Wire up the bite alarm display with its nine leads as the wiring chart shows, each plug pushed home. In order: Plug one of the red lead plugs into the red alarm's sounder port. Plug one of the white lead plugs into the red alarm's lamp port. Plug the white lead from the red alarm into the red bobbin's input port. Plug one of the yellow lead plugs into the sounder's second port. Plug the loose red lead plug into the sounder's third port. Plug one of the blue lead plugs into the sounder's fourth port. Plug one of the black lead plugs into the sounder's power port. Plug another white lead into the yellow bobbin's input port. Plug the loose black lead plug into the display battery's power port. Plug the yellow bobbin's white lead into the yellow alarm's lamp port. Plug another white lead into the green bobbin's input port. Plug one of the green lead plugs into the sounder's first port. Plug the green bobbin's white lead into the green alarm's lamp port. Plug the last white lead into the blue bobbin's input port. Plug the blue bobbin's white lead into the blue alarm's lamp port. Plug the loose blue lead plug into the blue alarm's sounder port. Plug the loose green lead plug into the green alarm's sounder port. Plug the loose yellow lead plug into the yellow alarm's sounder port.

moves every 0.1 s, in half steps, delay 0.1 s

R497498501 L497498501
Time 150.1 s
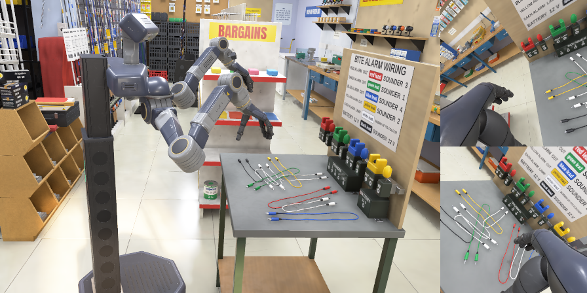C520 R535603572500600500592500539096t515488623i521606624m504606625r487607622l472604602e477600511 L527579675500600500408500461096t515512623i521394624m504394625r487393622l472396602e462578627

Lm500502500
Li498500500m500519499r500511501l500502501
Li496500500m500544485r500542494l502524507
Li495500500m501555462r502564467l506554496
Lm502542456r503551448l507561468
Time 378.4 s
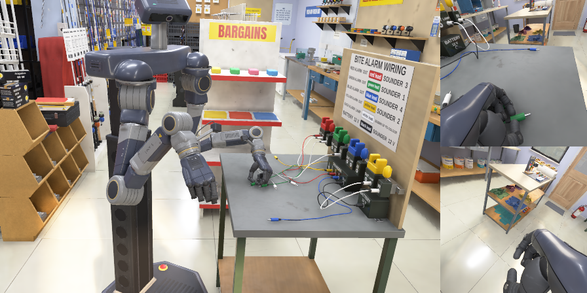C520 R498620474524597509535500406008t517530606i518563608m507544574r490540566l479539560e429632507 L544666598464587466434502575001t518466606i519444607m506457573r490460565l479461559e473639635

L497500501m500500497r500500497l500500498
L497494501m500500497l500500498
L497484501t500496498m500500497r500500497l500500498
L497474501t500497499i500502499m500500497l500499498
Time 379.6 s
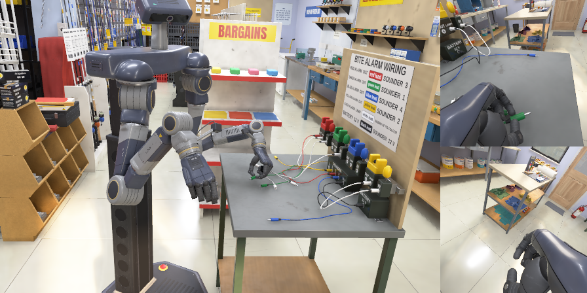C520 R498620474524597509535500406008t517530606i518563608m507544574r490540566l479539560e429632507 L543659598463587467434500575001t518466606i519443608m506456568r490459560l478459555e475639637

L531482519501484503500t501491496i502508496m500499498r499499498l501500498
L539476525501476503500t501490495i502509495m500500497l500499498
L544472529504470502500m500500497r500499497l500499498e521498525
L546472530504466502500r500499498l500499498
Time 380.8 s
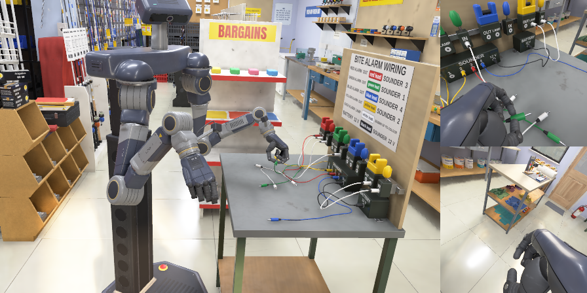C520 R498620474524597509535500406008t517530606i518563608m507544574r490540566l479539560e429632507 L568646612484586452402492518001t518465606i520443608m506455563r490457556l478458551e484639646

L533482524500464504500
L534482522501464503500
L532484522500464504500
L532484522498464504500e525492518
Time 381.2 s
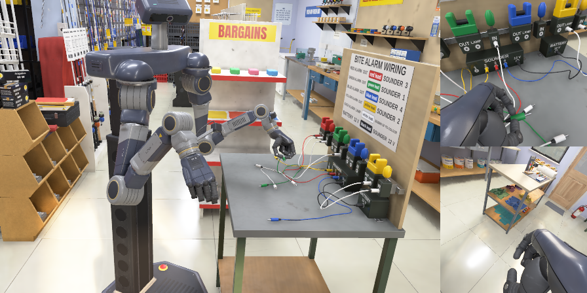C520 R498620474524597509535500406008t517530606i518563608m507544574r490540566l479539560e429632507 L577642617495586449401488490001t518465606i520443608m506455563r490457556l478458551e488638648

L533484524498464504500
L533482524498466504500
L532482522498466504500
L533482520498464504500
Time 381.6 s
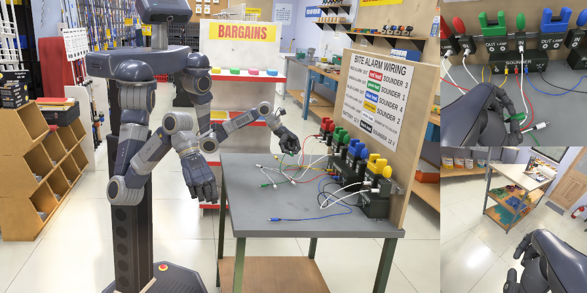C520 R498620474524597509535500406008t517530606i518563608m507544574r490540566l479539560e429632507 L585639622506585448408485464001t518465606i520443608m506455563r490457556l478458551e494636651

L533484520498464504500
L534482522498464504500
L533482524498464504500
L532482522498464504500
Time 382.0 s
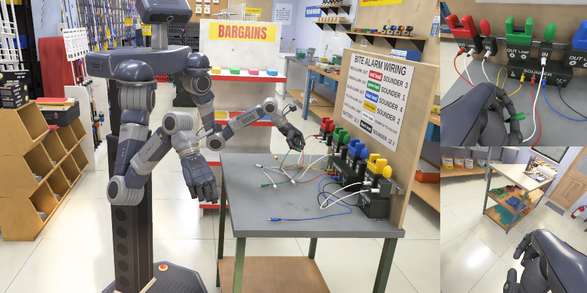C520 R498620474524597509535500406008t517530606i518563608m507544574r490540566l479539560e429632507 L593635627517585450422481441001t518465606i520443608m506455563r490457556l478458551e502633653

L532482522496466503500
L533484520496466503500
L533488520497464501500
L533494520497464501500e535478501
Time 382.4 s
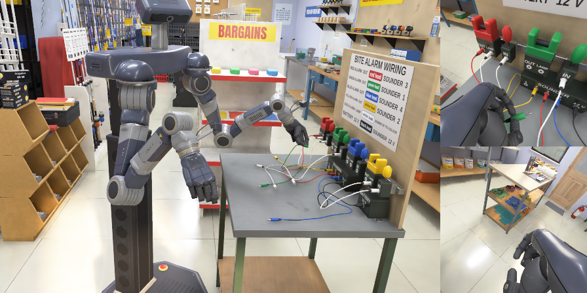C520 R498620474524597509535500406008t517530606i518563608m507544574r490540566l479539560e429632507 L601631631528584454441478423001t518465606i520443608m506455563r490457556l478458551e511629653

L533512520496464503500
L534530518496464503500
L534550516496466500500
L535566514496466500500
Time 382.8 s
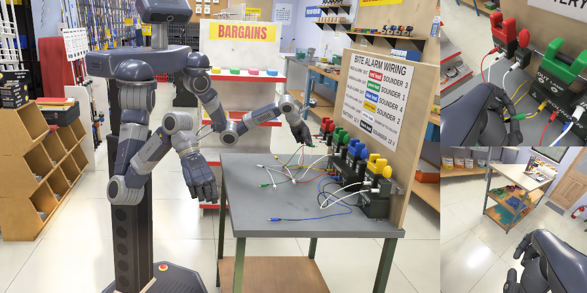C520 R498620474524597509535500406008t517530606i518563608m507544574r490540566l479539560e429632508 L610634636538584461465474410001t518465606i520443608m506455563r490457556l478458551e517626652

L534576512496464500500t501489495i501510494
L534578512496464500500t501487494i501512493
L530570512496468500500t502485492i502514492
L524558509498474499500t502484490i501516490e522488490
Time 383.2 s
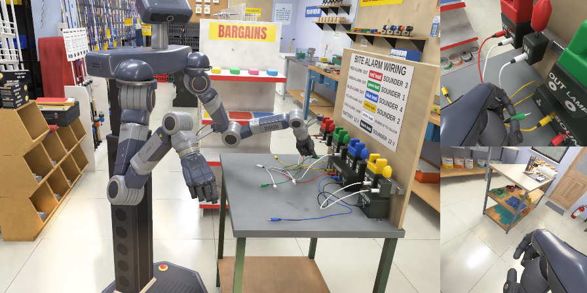C520 R498620474524597509535500406008t517530606i518563608m507544574r490540566l479539560e429632508 L617648639546583469487471405001t518465606i519443608m506455563r490457556l478458551e520625648

L516542508498482499500t503482489i499517488
L511524505498488499500t504481488i503519486
L503510504t504482489i503518487
Lt502485492i503515491m500500499r500499499l500500499
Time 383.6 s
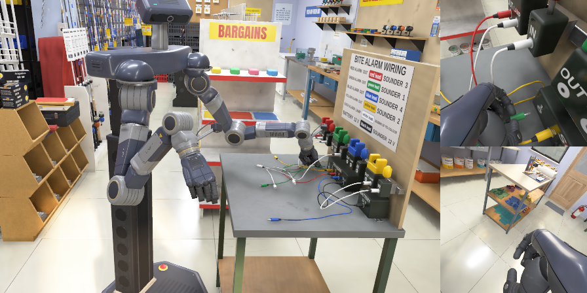C520 R498620474524597509535500406008t517530606i518563608m507544574r490540566l479539560e429632507 L623661641551583476505469405001t517465607i519443609m506455563r490457556l478458551e523623646

Lt500490494i502510494
L498498499
hold
hold
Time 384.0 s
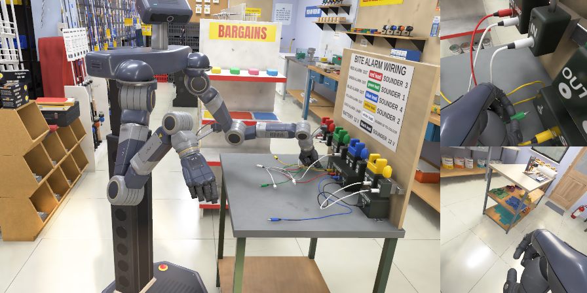C520 R498620474524597509535500406008t517530606i518563608m507544574r490540566l479539560e429632507 L623661641551583476506469405000t518465607i518444608m506455562r490456555l478458550e523623646

hold
L498498499
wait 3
L505498503500502500500
L512498503499506502500
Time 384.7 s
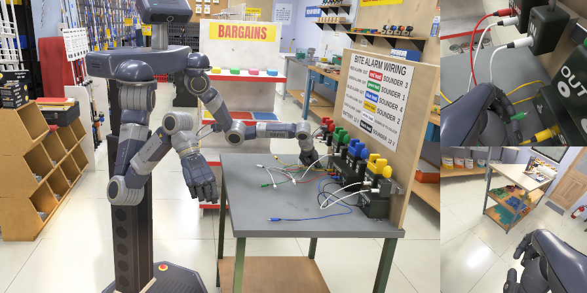C520 R498620474524597509535500406008t517530606i518563608m507544574r490540566l479539560e429632507 L623661641551583476505469405001t518465607i518444609m506455562r490456555l478458550e523623646

L514498502499508502500
L514498502
L514500502500502500500
L514498502500500500500
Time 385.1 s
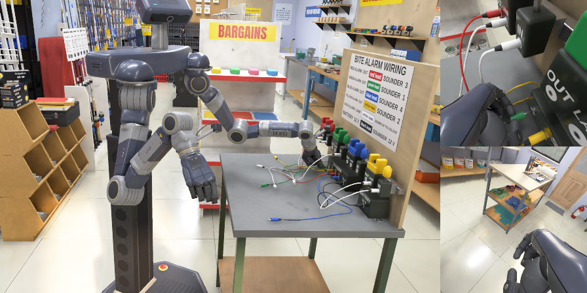C520 R498620474524597509535500406008t517530606i518563608m507544574r490540566l479539560e429632507 L626661641549583474502469405001t518465607i518444609m506455562r490456555l478458550e526621646

L514498502499494502500
L517496501499492502500
L518494500502494501500t502487493i502512493m500500501l500500501
L515496500502494501500t503485492i503514491
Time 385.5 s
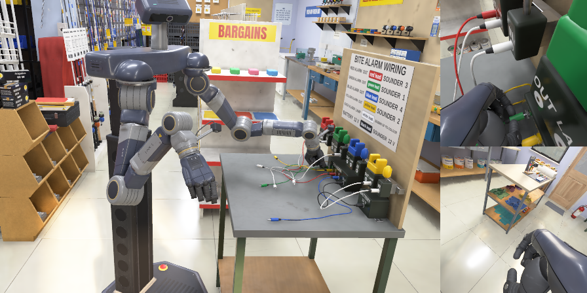C520 R498620474525597509535500406008t517530606i518563608m507544574r490540566l479539560e429632507 L630661641549584476506469405001t516465606i519444609m506455562r490456555l478458550e530618645

L514496502t504484491i502516489
L512496499t505482490i499517489r500501500l501500500
L509498500t506480488i503519486
L508496502t505479487i505520485
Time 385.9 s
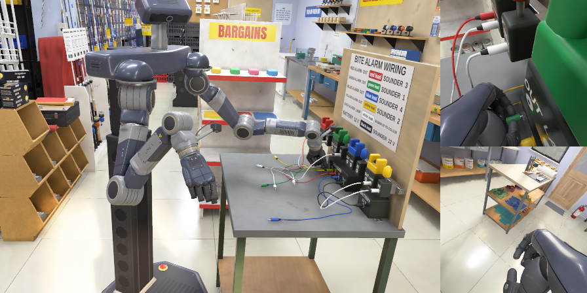C520 R498620474524597509535500406008t517530606i518563608m507544574r490540566l479539560e429632507 L632661641549584477508470405000t515465606i518444609m506455563r490457555l478458551e532615643

L510496502
L511496501
L511496501
L513496501
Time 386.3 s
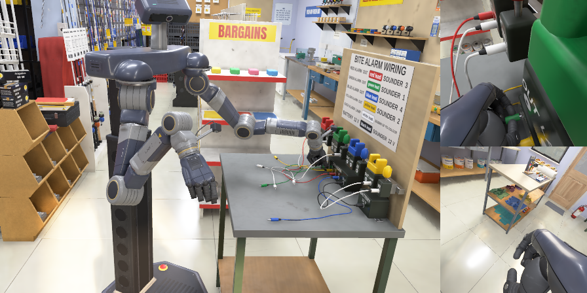C520 R498620474525597509535500406008t517530606i518563608m507544574r490540566l479539560e429632507 L632661641549584477508470405000t514464606i518443609m506455563r490457555l478458551e533614643

L514494502
L514494502
hold
L513494501
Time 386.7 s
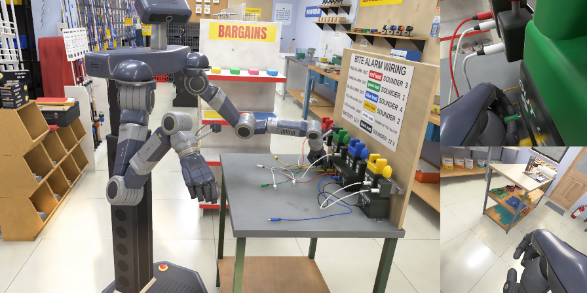C520 R498620474525597509535500406008t517530606i518563608m507544574r490540566l479539560e429632507 L633661641549584477508470405000t513464605i518443609m506455563r490457555l478458551e534614643

hold
hold
L497496501
L490496502
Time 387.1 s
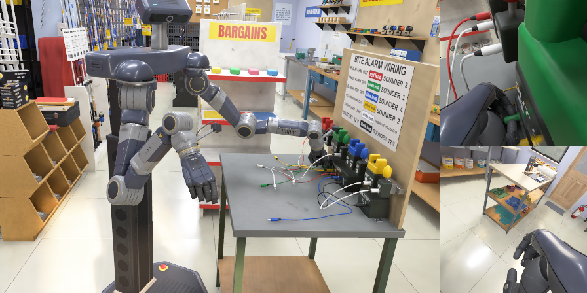C520 R498620474524597509535500406008t517530606i518563608m507544574r490540566l479539560e429632507 L634661641549584477508470405000t514464606i518443609m506455563r490457555l478458551e534613643

L488498501
Lt505482489i504519486
Lt505480488i505520485
hold
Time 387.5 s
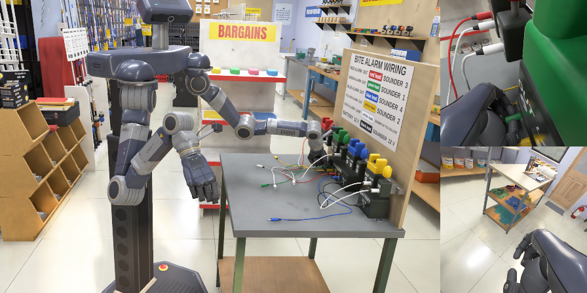C520 R498620474524597509535500406008t517530606i518563608m507544574r490540566l479539560e429632507 L633661641549584477508470405000t515464606i518444609m506455563r490457555l478458551e533615643

hold
L496496503t504485491i503514489m500501502r500501502l500501501
L499496502t503496497i501503495m500501506r500501504l501502505
L499496502t502505500i499494498m500502508r500502508l500501506
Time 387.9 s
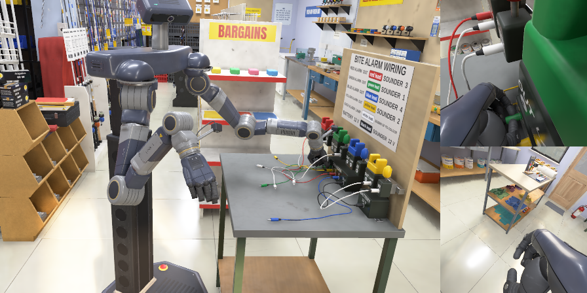C520 R498620474524597509535500406008t517530606i518563608m507544574r490540566l479539560e429632507 L633661641549584477508470405000t515464606i519443609m506456564r490458556l478459551e533614643

Lt502506501i498493499m500501508r500501505l501502507
Lt502507501i499493500m500501504
Lt500503500i499497500m500500502r500500502
L496496500m500499502l500500501
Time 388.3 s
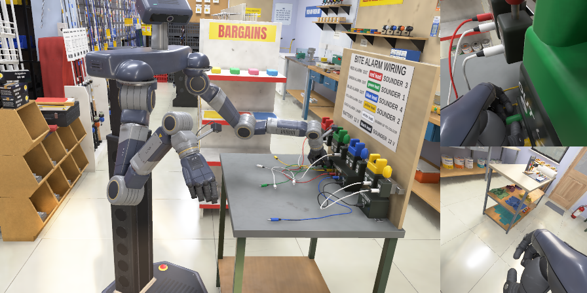C520 R498620474524597509535500406008t517530606i518563608m507544574r490540566l479539560e429632507 L633661641549584477508470405008t518470607i518436608m506457572r490459563l479461559e533614643

L493490501i500501500r500500502
L482482500r500500502
L474472499500502500500
L466462497500506500500
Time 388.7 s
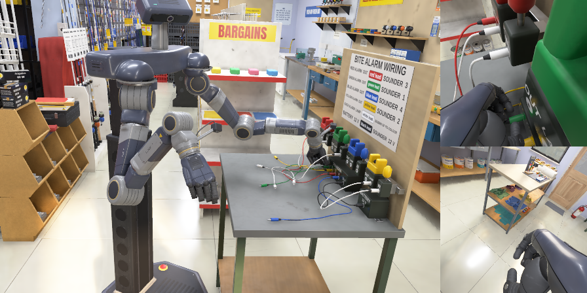C520 R498620474524597509535500406008t517530606i518563608m507544574r490540566l479539560e429632507 L631658641549584477508470405009t517470606i518436608m506456574r490459565l479461559e532615644

L462456500500512500500
L464456501502520501500
L469458501502526501500e477512525
L475458502503532499500
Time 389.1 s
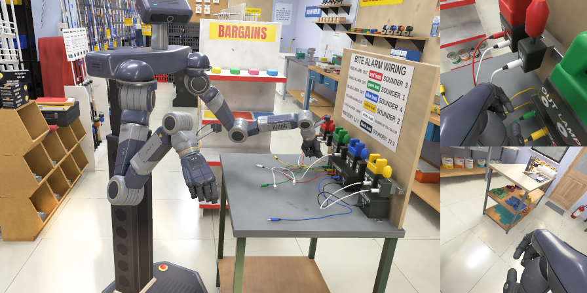C520 R498620474524597509535500406008t517530606i518563608m507544574r490540566l479539560e429632507 L623648641546584472496470405009t517470606i518436608m506456574r490459566l479461559e526620647

L479460503503536499500
L481462502503536499500
L481462502503536499500
L481460502503536499500
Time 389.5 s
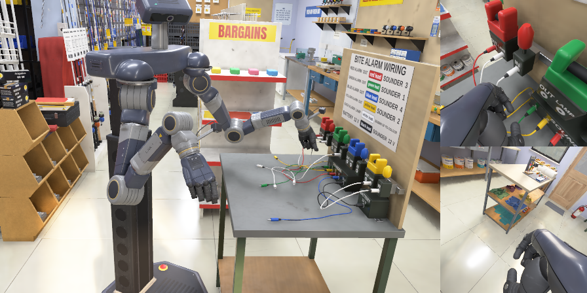C520 R498620474524597509535500406008t517530606i518563608m507544574r490540566l479539560e429632508 L619640641538585463471473408009t517470606i518436608m506456574r490459566l479461559e522622652

L481460502503536499500
L481464502503538499500
L483468503501538498500
L483478503501536498500
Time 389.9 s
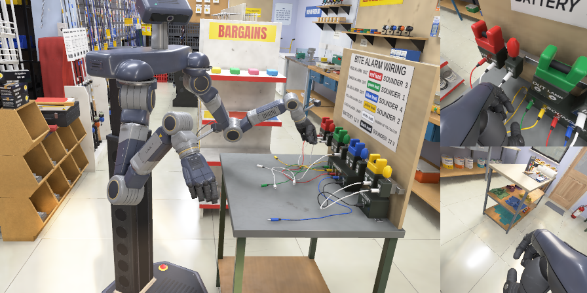C520 R498620474524597509535500406008t517530606i518563608m507544574r490540566l479539560e429632508 L615633641528585456449475418009t517470606i518436608m506456574r490459566l479461559e520623656

L481488502501536498500e490500522
L481498502501536498500e485502522
L483504503502536496500
L482510500502536496500
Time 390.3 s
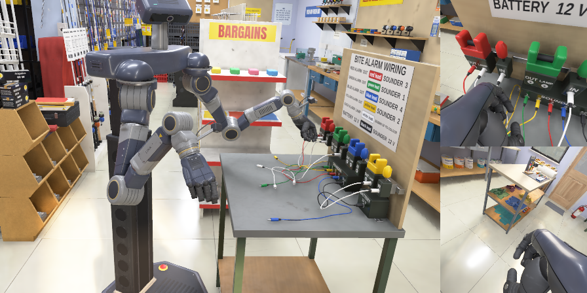C520 R498620474524597509535500406008t517530606i518563608m507544574r490540566l479539560e429632507 L611630641516585451428476435009t517470606i518436608m506456574r490459566l479461559e517623661

L482510500501536498500
L481510502501536498500
L481510502502536496500
L482510500500536496500
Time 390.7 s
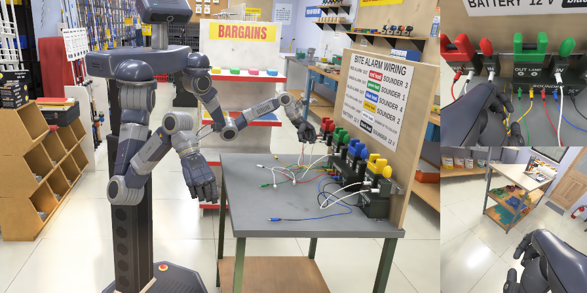C520 R498620474524597509535500406008t517530606i518563608m507544574r490540566l479539560e429632508 L606633642502586449411479460009t517470606i518436608m506456574r490459566l479461559e514624663

L482510500499536497500
L482510500501536498500
L482510500501536498500
L481510502499536497500
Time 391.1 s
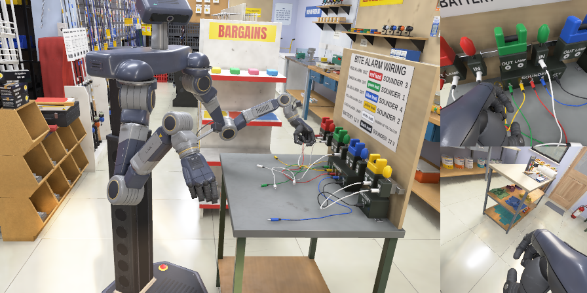C520 R498620474524597509535500406008t517530606i518563608m507544574r490540566l479539560e429632508 L602635641490586450403481487009t517470606i518436608m506456574r490459566l479461559e513624664

L481508502500536496500
L482508500500536496500
L483510499499536497500e507488514
L482510500499536497500
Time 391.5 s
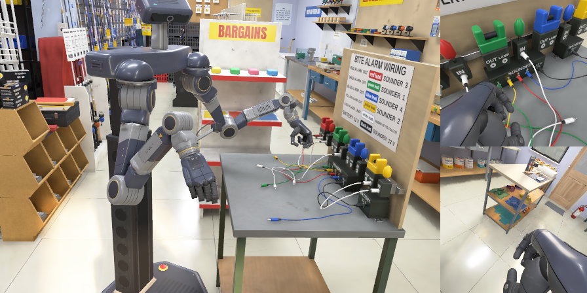C520 R498620474524597509535500406008t517530606i518563608m507544574r490540566l479539560e429632508 L598638642479586454402484515009t517470606i518436608m506456574r490459566l479461559e513622666

L480510500499536497500
L481510498499536497500
L481510498499536497500
L480510500498536499500
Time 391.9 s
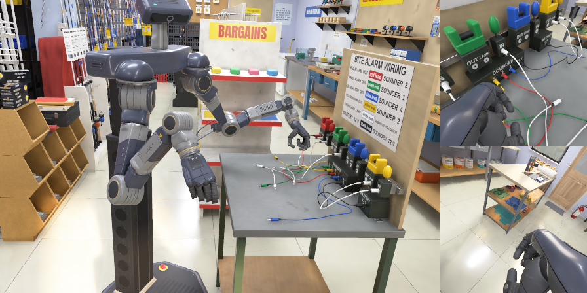C520 R498620474524597509535500406008t517530606i518563608m507544574r490540566l479539560e429632508 L594640642469587461410486541009t517470606i518436608m506456574r490459566l479461559e515620669

L482508500496536498500
L482508500497536496500
L481510498499536497500
L479510497498536499500
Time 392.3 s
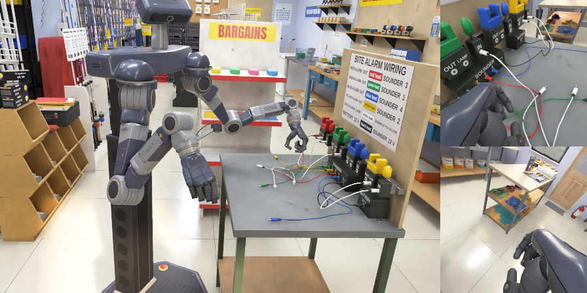C520 R498620474524597509535500406008t517530606i518563608m507544574r490540566l479539560e429632508 L590643642460587470425488565009t517470606i518436608m506456574r490459566l479461559e518617670

L481510498496536498500
L480510500496536498500
L480508500498536499500
L480508500498536499500
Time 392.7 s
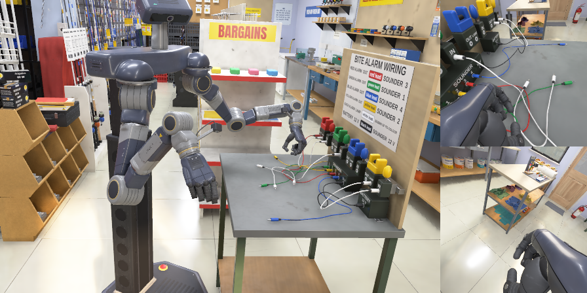C520 R498620474524597509535500406008t517530606i518563608m507544574r490540566l479539560e429632508 L586645642454587480446491583009t517470606i518436608m506456574r490459566l479461559e522614669

L479510497498536499500
L479510497498536499500
L480510500496536498500
L480508500496536498500
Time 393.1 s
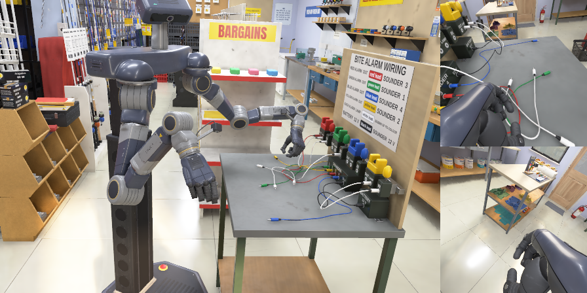C520 R498620474524597509535500406008t517530606i518563608m507544574r490540566l479539560e429632508 L582648642451587492471492595009t517470606i518436608m506456574r490459566l479461559e526611668

L478508499497536501500e520482496
L479510497497536501500
L480510500498536499500
L478510499497536501500e516484494
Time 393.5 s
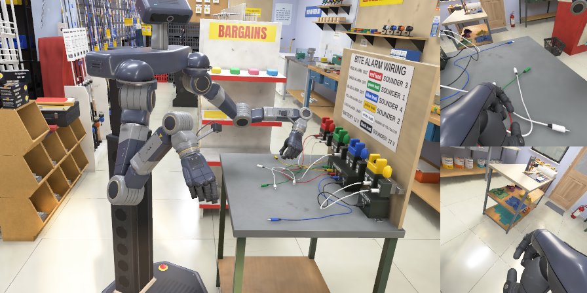C520 R498620474524597509535500406008t517530606i518563608m507544574r490540566l479539560e429632507 L577650643450587504499495600009t517470606i518436608m506456574r490459566l479461559e530607667

L477508498497536501500e514478504
L474508499497536501500e509474513
L469510501497536501500e508476517
L464508501497536501500e502480519
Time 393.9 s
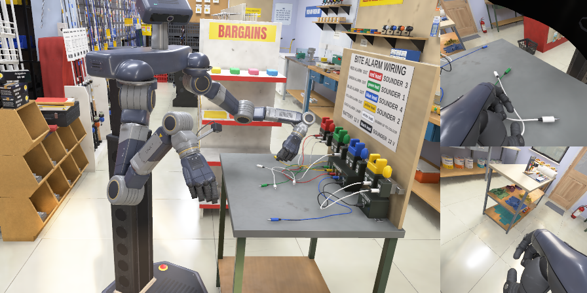C520 R498620474524597509535500406008t517530606i518563608m507544574r490540566l479539560e429632508 L573652643452587515523497597009t517470606i518436608m506456574r490459566l479461559e532603668

L459508498496536500500e498484519
L461508499496532503500e498488514
L466506502498526504500e499490511
L476502500497518501500e498494508
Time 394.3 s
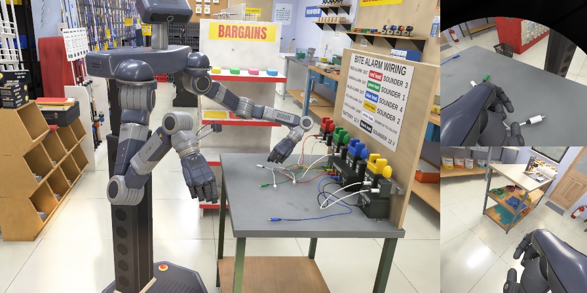C520 R498620474524597509535500406008t517530606i518563608m507544574r490540566l479539560e429632508 L565655643457586526551499586009t517470606i518436608m506456574r490459566l479461559e532600672

L485502500498512499500e498496504
L491502500
hold
hold
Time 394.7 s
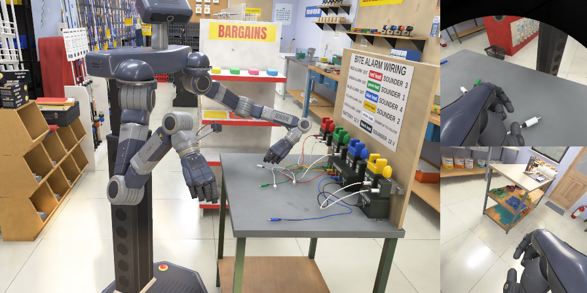C520 R498620474524597509535500406008t517530606i518563608m507544574r490540566l479539560e429632508 L562655643459587529557500582009t517470606i518436608m506456574r490459566l479461559e531599674

hold
Le507486503
Le514470509
Le516464508
L497498501500500500500e515464505
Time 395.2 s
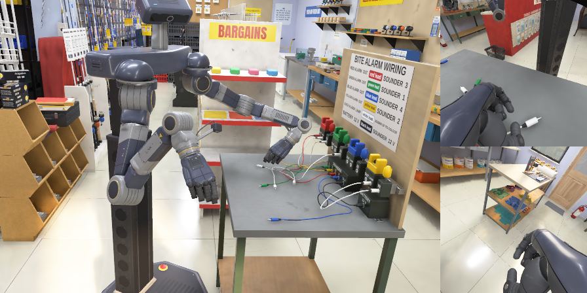C520 R498620474524597509535500406008t517530606i518563608m507544574r490540566l479539560e429632507 L562655643459587529557500582009t517470606i518436608m506456574r490459566l479461559e533596675

Le516464503
Le514466502
hold
hold
